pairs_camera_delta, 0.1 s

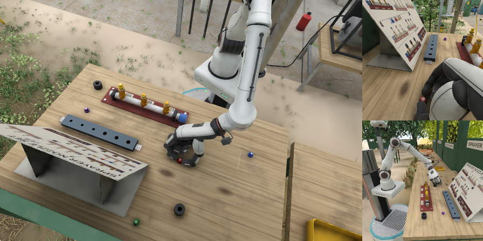R -9 157 811, -31 86 41, -90 -40 17, 6, tips 24 46 154, 25 87 156, 9 61 105, -14 57 94, -30 56 84. Camera 767, 9 -55 -83

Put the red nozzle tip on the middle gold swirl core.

position x=+0 y=+0 z=+0 grip=-4 thumb thumb_x=+0 thumb_y=+2 thumb_z=+0 index index_x=+0 index_y=-5 index_z=+0 middle middle_x=+0 middle_y=+0 middle_z=+0 ring ring_x=+0 ring_y=+0 ring_z=+0 little little_x=+1 little_y=+0 little_z=+0
